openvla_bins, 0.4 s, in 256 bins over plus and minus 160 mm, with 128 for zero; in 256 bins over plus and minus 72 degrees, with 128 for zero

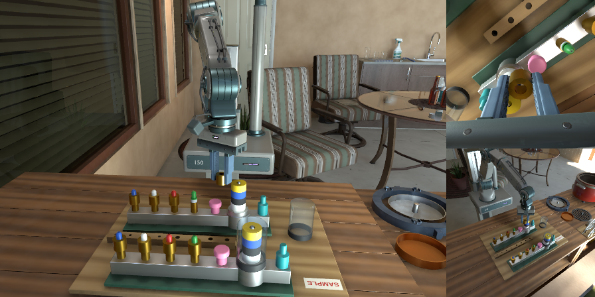R -4 68 802, -1 94 34, -82 -20 54, 27. Base. Camera 1308, 0 -94 -34

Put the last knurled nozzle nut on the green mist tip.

91 135 146 129 76 110 54 128 128 128
